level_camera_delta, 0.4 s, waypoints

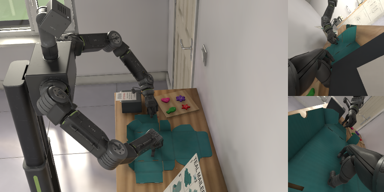R 20 1397 1386, 1 100 -1, 16 1 99, 28, tips 13 11 90, 13 67 90, 5 37 61, -8 34 54, -18 33 49. L 5 1383 1635, 5 95 -31, -24 32 92, 33, tips 12 -8 92, 13 -69 91, 5 -36 63, -9 -34 56, -18 -33 50. Base. Camera 1397, -1 60 80, 100 2 0

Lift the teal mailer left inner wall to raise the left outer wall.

R499514500502500500501t501501500i499502501m500500500r500500498l500500500 L500470485486499497494t504495498i500500500m500500500r500501501l500500501 B500500500
